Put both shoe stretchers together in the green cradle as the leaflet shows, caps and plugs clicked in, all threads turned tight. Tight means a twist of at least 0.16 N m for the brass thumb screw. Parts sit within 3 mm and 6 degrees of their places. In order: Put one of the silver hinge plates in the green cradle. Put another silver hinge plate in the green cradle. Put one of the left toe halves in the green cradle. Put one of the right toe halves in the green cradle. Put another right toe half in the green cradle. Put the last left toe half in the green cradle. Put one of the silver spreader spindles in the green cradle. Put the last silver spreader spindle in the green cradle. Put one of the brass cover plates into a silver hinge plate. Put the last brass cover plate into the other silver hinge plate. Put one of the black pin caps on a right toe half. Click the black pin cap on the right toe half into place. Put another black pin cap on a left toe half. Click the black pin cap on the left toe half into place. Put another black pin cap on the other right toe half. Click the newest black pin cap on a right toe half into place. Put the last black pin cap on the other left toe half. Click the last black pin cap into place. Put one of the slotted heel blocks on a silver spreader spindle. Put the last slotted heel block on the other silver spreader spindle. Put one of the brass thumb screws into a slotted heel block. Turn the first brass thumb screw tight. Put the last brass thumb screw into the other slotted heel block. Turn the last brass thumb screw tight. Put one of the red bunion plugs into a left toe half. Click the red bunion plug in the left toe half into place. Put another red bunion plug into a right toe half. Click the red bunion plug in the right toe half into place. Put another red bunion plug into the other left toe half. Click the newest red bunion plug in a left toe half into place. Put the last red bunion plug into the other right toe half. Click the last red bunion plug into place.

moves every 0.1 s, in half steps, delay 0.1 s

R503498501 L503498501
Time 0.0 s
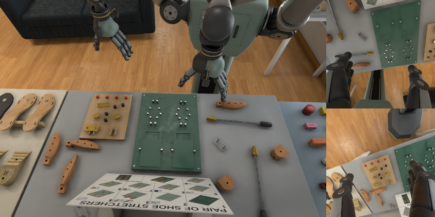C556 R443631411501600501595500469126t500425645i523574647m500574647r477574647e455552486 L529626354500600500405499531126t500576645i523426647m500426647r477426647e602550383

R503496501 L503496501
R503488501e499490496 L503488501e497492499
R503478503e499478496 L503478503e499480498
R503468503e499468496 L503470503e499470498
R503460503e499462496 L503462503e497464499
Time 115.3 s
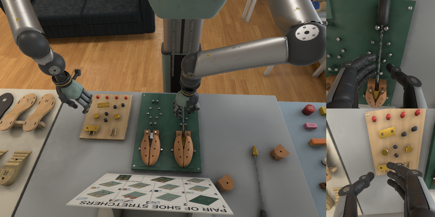C556 R408664363501600500600499490029t500476645i523522647m500523646r477522646e374560420 L520680364497600501600503496023t500522645i523480647m500481647r477481647e587573345

L581492418500502500500
L582498413500502500500
L582498411500502500500
L582498413500504498500
L580498416
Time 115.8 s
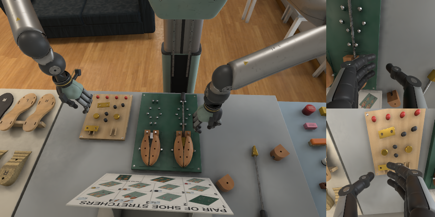C556 R408664363501600500600499490029t500476645i523522647m500523646r477522646e374560420 L542679340497600501600503494024t500522645i523480647m500480647r477480647e607566348

L580498416498502500500e534482512
L582498413498502500500
L584498411
L582500413500502498500
L584498413498504498500
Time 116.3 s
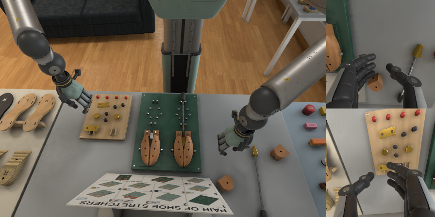C556 R408664363501600500600499490029t500476645i523522647m500523646r477522646e374560420 L563678315498600501600502491024t500522645i523480647m500480647r477480647e614563351

L582498413
L580500414498502500500
L569508425
L557518441500502498500
L532526466
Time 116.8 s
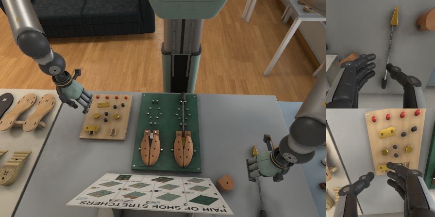C556 R408664363501600500600499490029t500476645i523522647m500523646r477522646e374560420 L584680292498600500599502489024t500522645i523480647m500480647r477480647e610567349

L513528488
L504516501
hold
L500498504498500500500
hold
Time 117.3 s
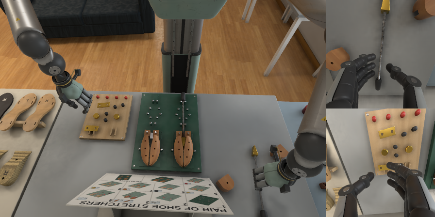C556 R408664363501600500600499490029t500476645i523522647m500523646r477522646e374560421 L587685289499600500599501488024t500522645i523480647m500480647r477480647e607570349

hold
hold
hold
hold
L502514500
L502532500
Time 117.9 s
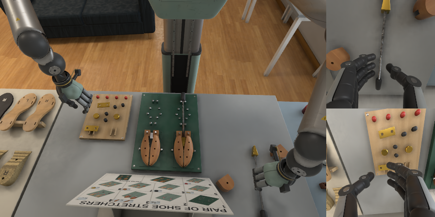C556 R408664363501600500600499490029t500476645i523522647m500523646r477522646e374560420 L587686289499600500599501488024t500522645i523480647m500480647r477480647e607571349

L500544500
L502544500
L500540502
L502530502e480540504
L502514504e488530503
